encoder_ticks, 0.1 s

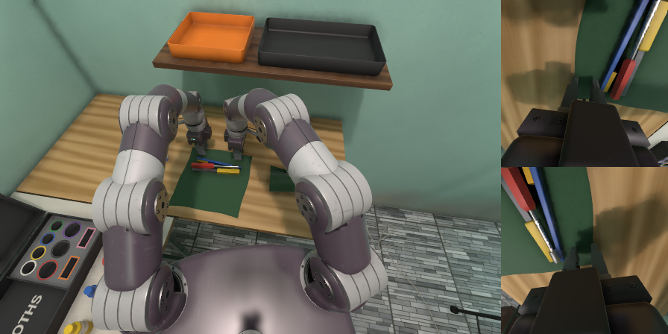R joints -21 41 30 60 0 49 -54, 527 -13 790, 1 0 -100, 96 -27 1, 25. L joints -7 51 13 67 0 51 -98, 566 125 789, -1 0 -100, -96 26 1, 25. Torso joints 598. Base. Head -6 56. Camera 15 -7 1461, 55 -6 -83, -10 -100 0
1812,2511,2385,2726,2048,2611,1436,25,1967,2624,2193,2805,2050,2624,931,25,598,0,0,2048,1984,2687

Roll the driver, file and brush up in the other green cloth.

1812,2511,2385,2726,2048,2610,1436,25,1966,2624,2194,2805,2050,2622,932,25,598,0,0,2048,1985,2686
